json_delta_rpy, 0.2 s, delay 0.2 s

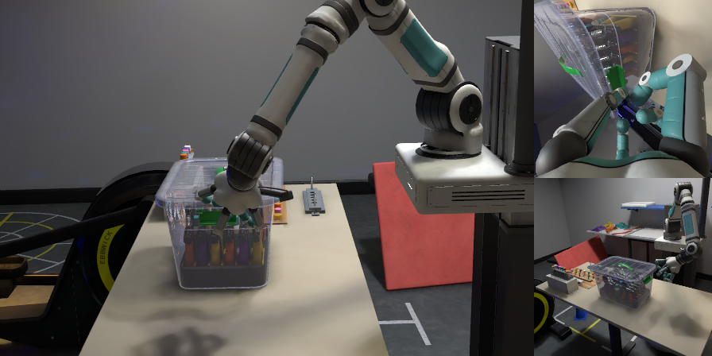R 549 131 216, 21 -72 -66, 86 46 -22, 20, tips 0 0 147, 26 -8 108, 16 22 109, -16 22 109, -26 -8 108. Base. Camera 435 1735 718, 2 -97 -26, -100 -1 -3

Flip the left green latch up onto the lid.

{"arm": {"position": {"x": 0.2, "y": -4.2, "z": -50.2}}}
